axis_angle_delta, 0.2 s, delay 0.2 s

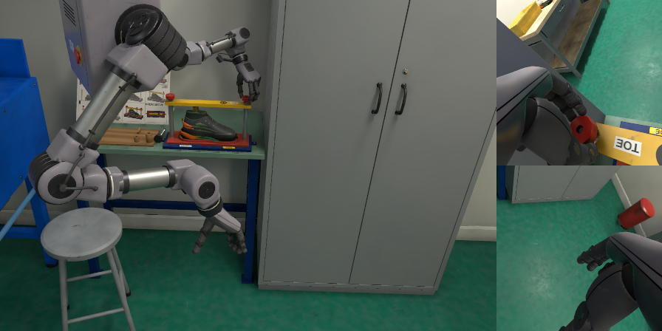R 142 -299 883, -28 -9 -96, 96 6 -29, 96, tips 15 -12 123, 26 105 124, 5 106 125, -16 106 122, -40 102 103. L 599 347 994, 0 0 -100, -23 97 0, 38, tips 16 -20 124, 23 -73 125, 5 -74 125, -12 -41 57, -27 -39 52. Base. Camera -267 -1127 1691, 44 74 -51, 87 -50 4

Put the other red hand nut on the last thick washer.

right position: 0.0 0.0 0.0; thumb: 0.0 0.0 0.0; index: 0.0 0.0 0.0
left position: 0.0 -0.2 -0.1; rotation: -0.01 0.00 1.00 40.1; gripper: 4.6; thumb: -0.1 0.4 0.0; index: 0.1 -0.4 0.0; middle: 0.0 -0.3 0.0; ring: 0.0 0.2 0.8; little: 0.0 0.2 0.6
base: 0.0 0.0 0.0
